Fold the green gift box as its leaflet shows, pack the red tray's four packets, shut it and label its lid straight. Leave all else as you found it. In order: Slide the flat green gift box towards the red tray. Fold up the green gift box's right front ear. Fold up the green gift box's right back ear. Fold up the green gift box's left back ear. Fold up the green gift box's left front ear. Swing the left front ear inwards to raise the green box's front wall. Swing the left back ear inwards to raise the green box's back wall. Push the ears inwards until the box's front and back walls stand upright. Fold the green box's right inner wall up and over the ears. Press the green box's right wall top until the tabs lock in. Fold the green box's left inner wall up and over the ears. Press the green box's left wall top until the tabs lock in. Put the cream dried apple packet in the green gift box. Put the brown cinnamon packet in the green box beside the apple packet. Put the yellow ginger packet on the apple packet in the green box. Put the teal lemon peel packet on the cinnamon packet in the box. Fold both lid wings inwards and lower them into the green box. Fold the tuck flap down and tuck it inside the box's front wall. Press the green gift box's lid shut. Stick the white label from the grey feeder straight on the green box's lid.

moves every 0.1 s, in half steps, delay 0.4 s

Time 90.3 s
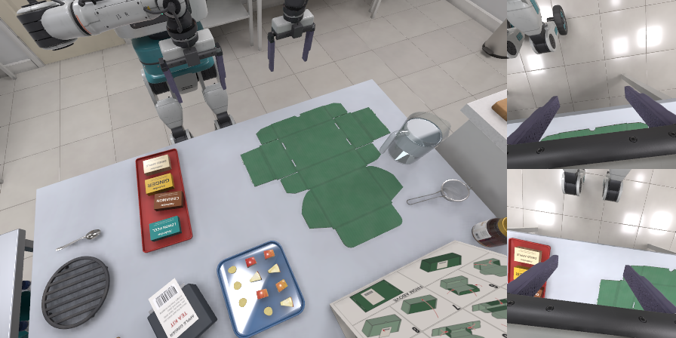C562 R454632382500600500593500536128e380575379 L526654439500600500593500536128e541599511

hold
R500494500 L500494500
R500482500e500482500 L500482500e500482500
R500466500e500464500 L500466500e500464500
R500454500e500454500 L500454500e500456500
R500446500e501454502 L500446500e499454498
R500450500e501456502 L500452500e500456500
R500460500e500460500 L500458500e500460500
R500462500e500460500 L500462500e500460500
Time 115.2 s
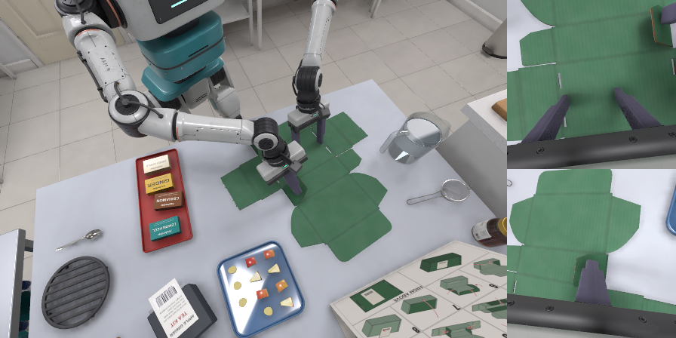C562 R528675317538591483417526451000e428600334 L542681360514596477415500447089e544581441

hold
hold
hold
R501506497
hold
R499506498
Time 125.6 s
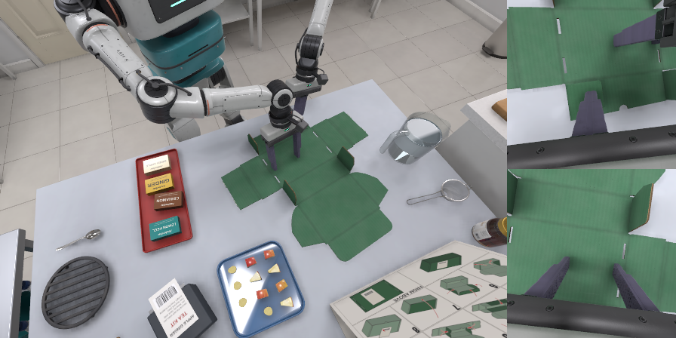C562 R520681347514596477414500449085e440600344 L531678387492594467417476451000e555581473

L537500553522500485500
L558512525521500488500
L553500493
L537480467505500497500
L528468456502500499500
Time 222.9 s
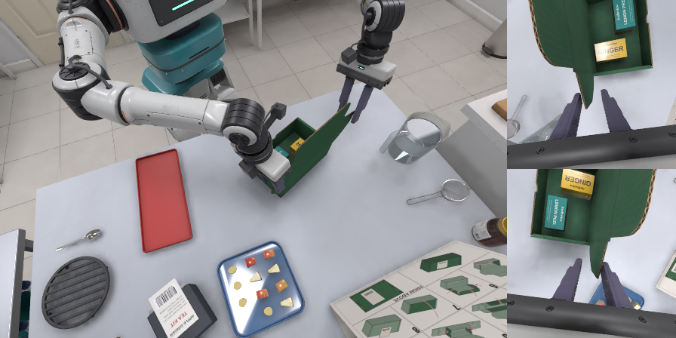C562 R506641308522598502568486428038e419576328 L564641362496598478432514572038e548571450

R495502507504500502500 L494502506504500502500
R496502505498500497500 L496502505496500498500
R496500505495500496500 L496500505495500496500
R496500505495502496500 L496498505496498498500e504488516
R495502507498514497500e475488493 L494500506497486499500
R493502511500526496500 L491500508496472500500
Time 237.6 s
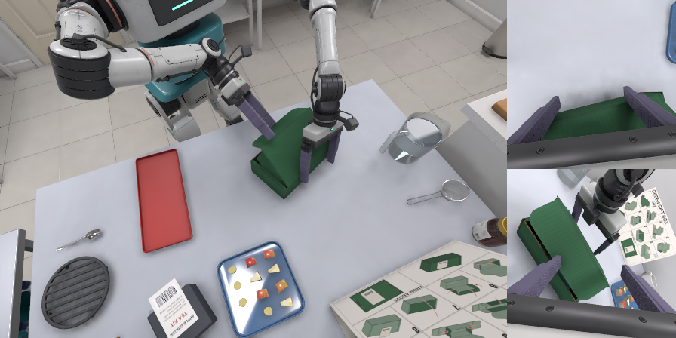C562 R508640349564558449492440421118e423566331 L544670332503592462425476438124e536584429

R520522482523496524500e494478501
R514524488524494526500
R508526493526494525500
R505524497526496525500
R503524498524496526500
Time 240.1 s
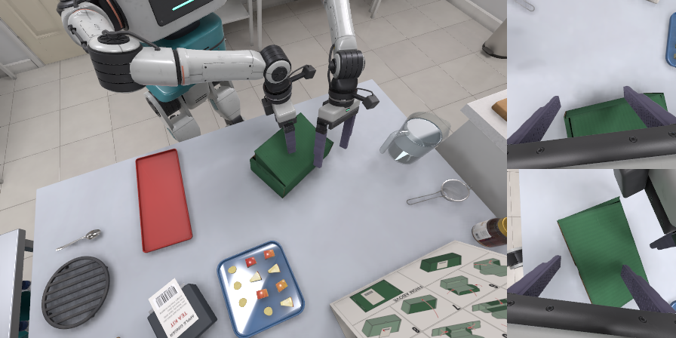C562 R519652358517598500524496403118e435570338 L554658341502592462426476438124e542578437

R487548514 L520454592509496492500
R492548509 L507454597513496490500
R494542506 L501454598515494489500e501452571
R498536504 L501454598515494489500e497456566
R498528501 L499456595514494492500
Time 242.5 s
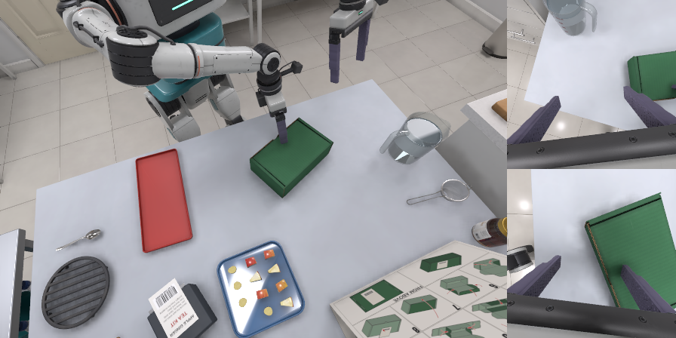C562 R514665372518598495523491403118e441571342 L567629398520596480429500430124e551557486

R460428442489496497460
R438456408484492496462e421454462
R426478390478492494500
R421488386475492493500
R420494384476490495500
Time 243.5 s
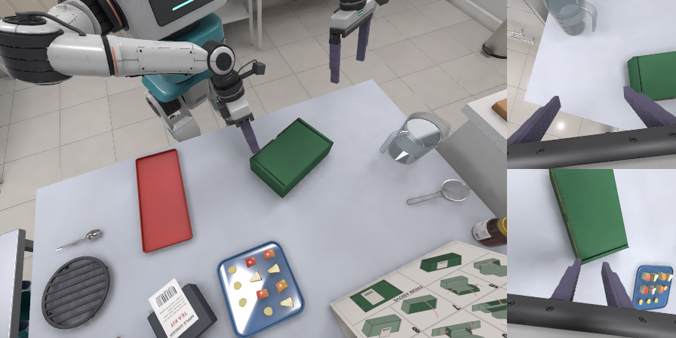C562 R491645338526594476531469410040e411556329 L567629398519596480429500430124e551557486

R418494385475492493500e371564505
R417492386475492493500e377556519
R414492390475490493500e383556533
R414492390475492493500
R411494392475492493500
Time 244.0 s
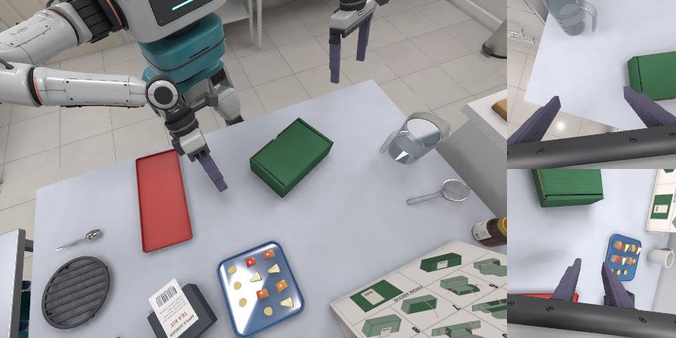C562 R469644307535584459535448422040e378563325 L567629398519596480429500430124e551557486

R412494394474492492500
R412492394474490492500
R416496398475492493500
R439520410481494495500
R467542427486496496500
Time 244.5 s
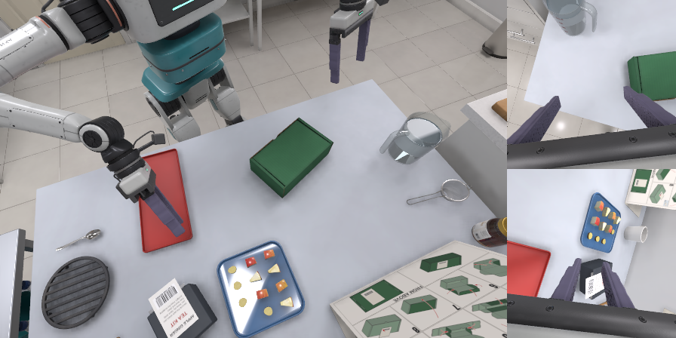C562 R446642277545571445537429440040e347578334 L567629398519596480429500430124e551557486

R491548452
R505540476
R509524492500500500500
hold
hold
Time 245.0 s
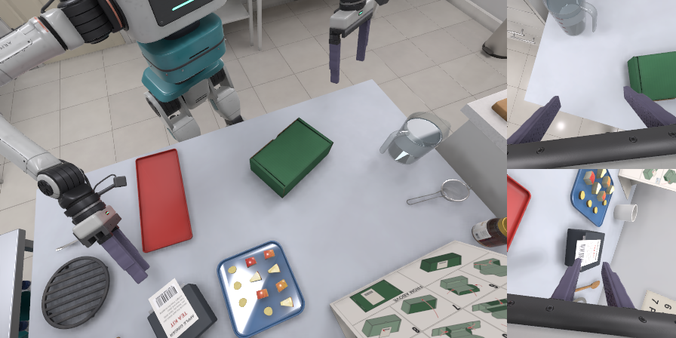C562 R430647253552558437536418455040e338583340 L567629398519596480429500430124e551557486

hold
R505514493
R510532485
R518540478
R523538475
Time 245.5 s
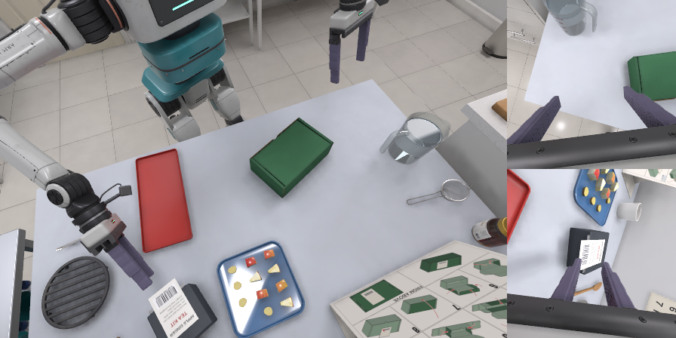C562 R431651251552558437536418455040e342583337 L567629398519596480429500430124e551557486

R523530475e533520481 Le500498500
R518520478
R509510488
hold
hold
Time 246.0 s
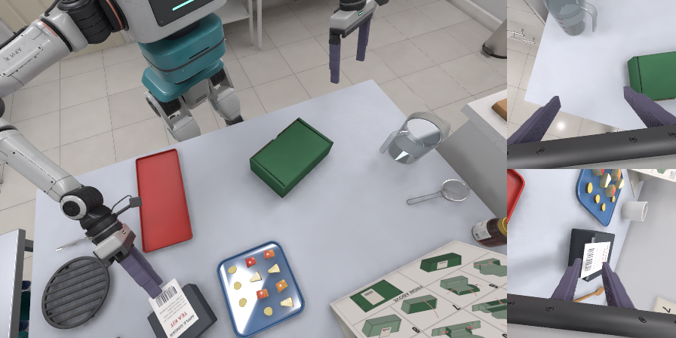C562 R435659246552558437536418455040e349584333 L567629398519596480429500430124e551557486

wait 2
R500498500500500500460 L500500500500500500460
L500500500500500500460
L500500500500500500460
hold
L500500500500500500460
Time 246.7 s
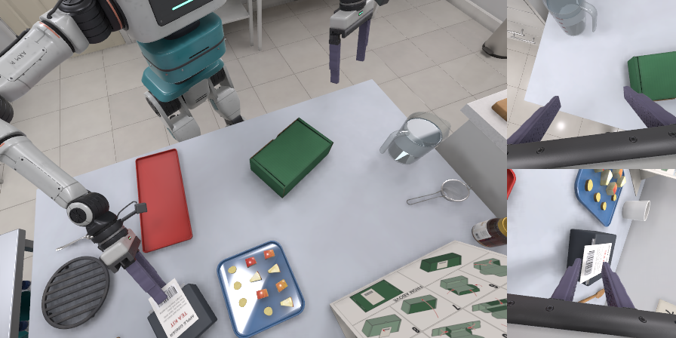C562 R437661244552558437536418455040e352587331 L567629398519596480429500430124e551556486

R498504501 L500500500500500500460
L500500500500500500460
L500500500500500500460
L500500500500500500472
hold
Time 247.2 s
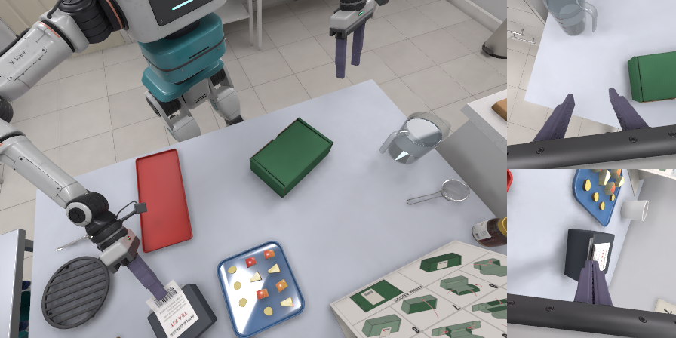C562 R437660244552557437536418456000e352586331 L567629398519596480429500430058e551556486

hold
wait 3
R498498501
R502482496
R507462492
R510448485
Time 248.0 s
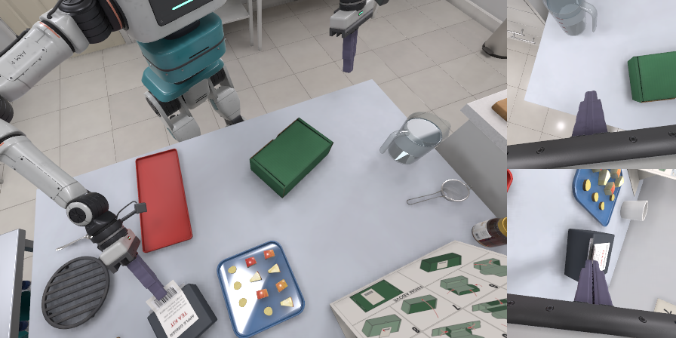C562 R437660244552557436536418456000e352587331 L567629398519596480429500430000e551556486

R513448483
R516448479
R519444480
R515436482
R520436502
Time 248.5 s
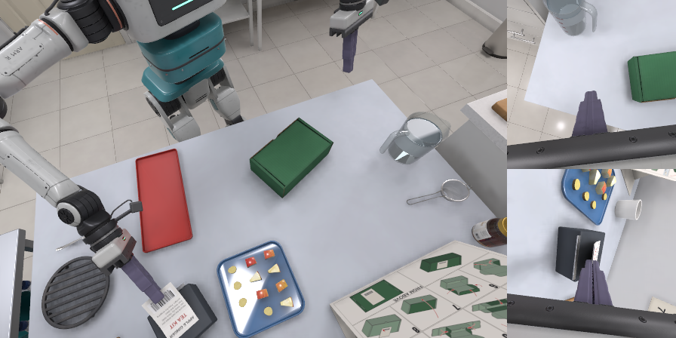C562 R438652242552558437536418455000e353583330 L567629398519596480429500430000e551556486

R533446534
R545464562497498499500
R557482580
R562496589499498498500
R566498591
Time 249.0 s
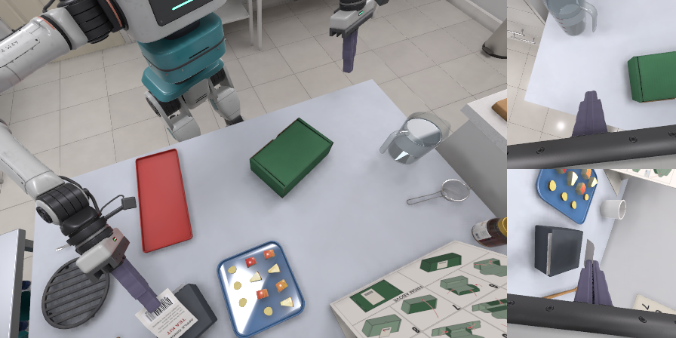C562 R444636240552558437537418455000e355577330 L567629398519596480429500430000e551556486

R566498591
R566498591499498498500
R567500593e538496483
R566500591500496500500e549490481
R566500591e555492480 L495504491499502503500
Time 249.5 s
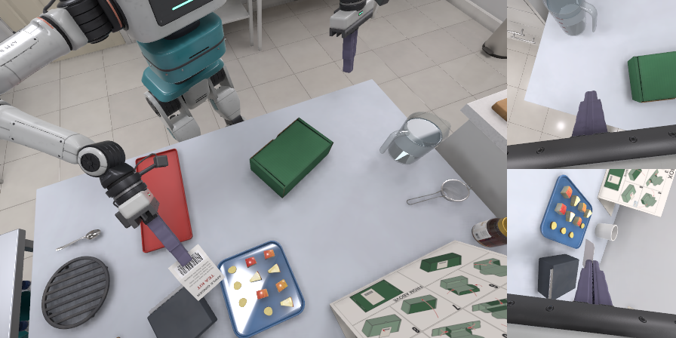C562 R460632262553556437536417457000e354578330 L567629398519596480429500430000e551556486

R566502591499498498500e567496480 L487510473498502508500
R566504591499498498500e577494481 L477520451492502514500
R566506591 L467528434488502519500
R566506591500498500500e595492489 L460530422488502523500
R566508591499496498500e602492497 L458532418488502523500
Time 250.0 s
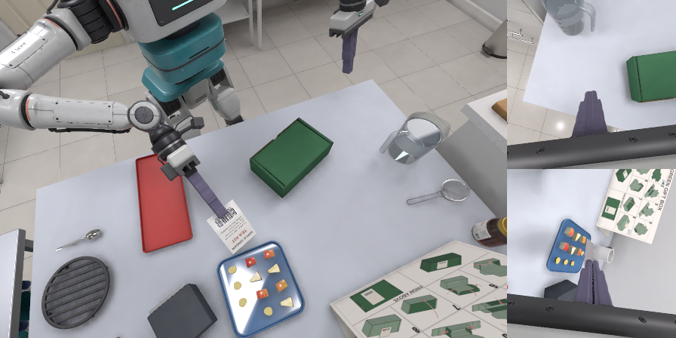C562 R478632288555555437537417459000e366577325 L566629397518596480428499430000e551557486

R565508590e606498504 L459532415486502524500
R564508592e607506510 L460530417486502524500
R564510592500498500500e604510517 L461530419485502522500
R563508591e604512525 L459530420485502522500
R562508589499498498500e602512534 L464526429487502521500
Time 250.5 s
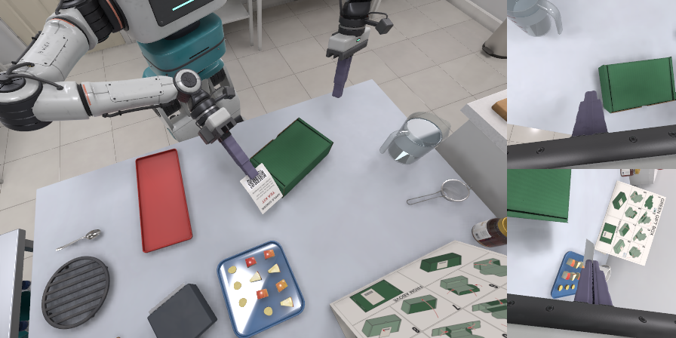C562 R496633312557554438536416460000e390575322 L556637377499595470429478433000e552561473

R563508586499496498500 L472520442490502515500
R550516571 L482514464493500508500
R529522543 L492504486496500505500
R514522520 L499500498498500501500
hold
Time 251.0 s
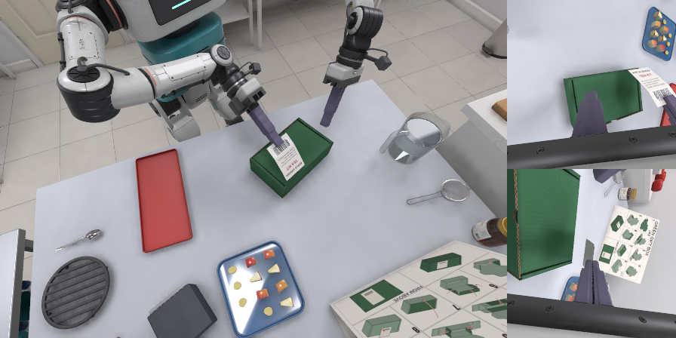C562 R513636337558553438536415461000e420577328 L546645356478589460435456438000e552571458

R500504500 L500500500
hold
hold
hold
hold
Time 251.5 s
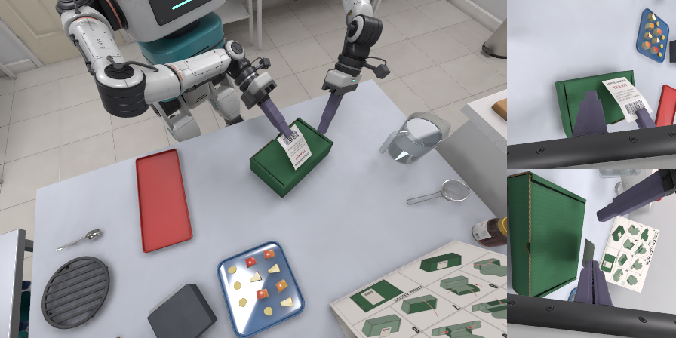C562 R519640346559553439537415462000e431582334 L544646353476587458436453439000e551575455

L499498503
hold
hold
hold
R500512500 L490508490
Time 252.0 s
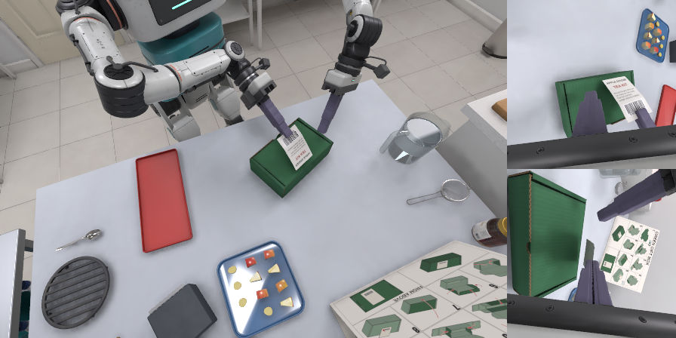C562 R519640346559553439537415462000e431582334 L544646353476587458436453439000e551574455

R499524503 L478514478
R496532505 L468522468
R494530506 L462524462
R492528509 L460526458
R490528510501500502500 L460528458
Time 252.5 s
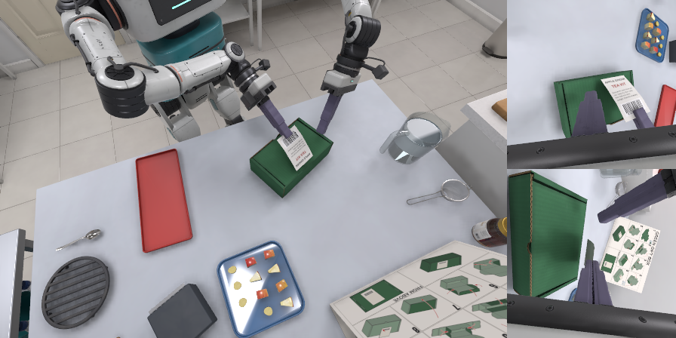C562 R519642346559553439537415462000e431582334 L543647352476587458436453439000e551575455

R487532514504500502500 L463530464
R487532514505500504500 L468530468
R488534511 L474532475
R490536510502500503500 L481530483
R492532507 L491528492
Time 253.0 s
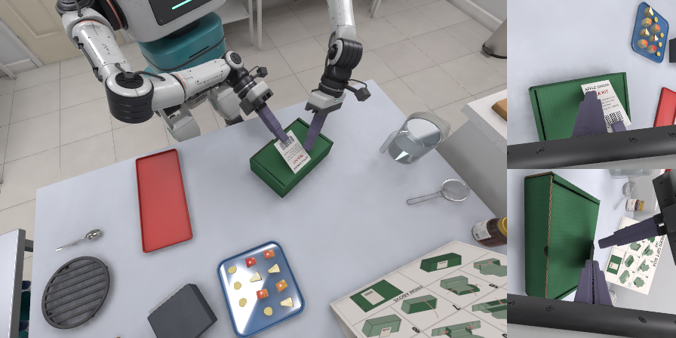C562 R517650348558554439537416461000e432587334 L533654342476588458436453439000e547578444

R496524505503500501500 L496520498
R497514502 L500498500
L498484504
L483478519
L469484534
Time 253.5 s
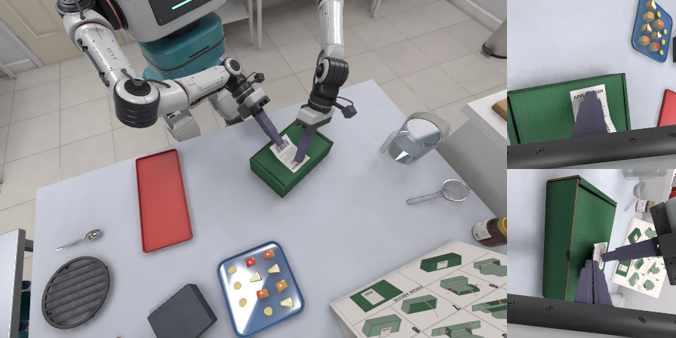C562 R514659351557557441539418459000e433592335 L527661337476587458436453439000e543582438

L470500533
L481514520
L492524509
L495524503
L498516501
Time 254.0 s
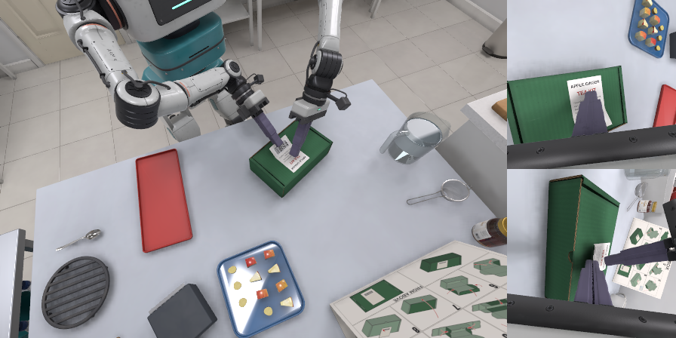C562 R514660351557557441539418459000e433593335 L523658342476587458436453439000e545579441

hold
hold
R503498501500500500512
hold
hold
hold
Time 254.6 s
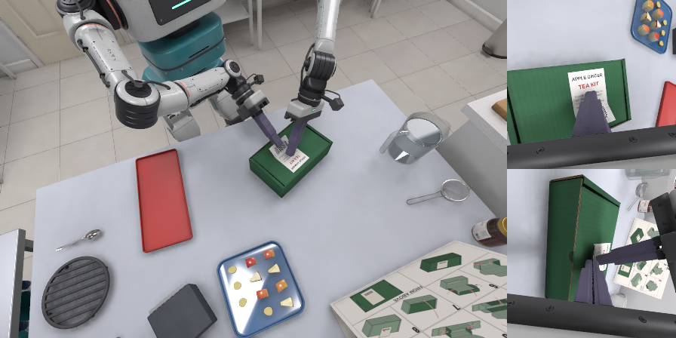C562 R514660351557558441540418458000e433593335 L521662344476587457436453439000e546580443

hold
hold
R499500503
R497496499
R493492504
